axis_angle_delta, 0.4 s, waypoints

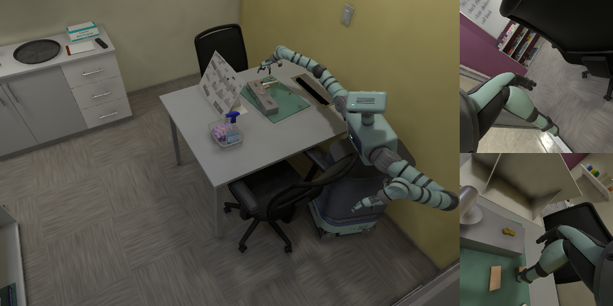R 518 -735 139, 2 -6 -100, 96 -27 4, 48, tips 13 -2 105, 13 80 106, 5 37 62. L 326 455 175, 0 0 -100, -100 0 0, 81, tips 13 10 103, 18 -89 104, 3 -89 105. Base. Camera 1088 1104 1440, -12 -65 -75, -99 16 2

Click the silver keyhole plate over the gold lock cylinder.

right position: -10.1 -8.5 -8.6; rotation: 0.17 0.03 -0.98 22.1; thumb: 0.0 -0.1 0.0; index: 0.0 0.0 0.0; middle: 0.0 0.0 0.0
left position: 0.0 0.0 0.0
base: 0.0 0.0 0.0
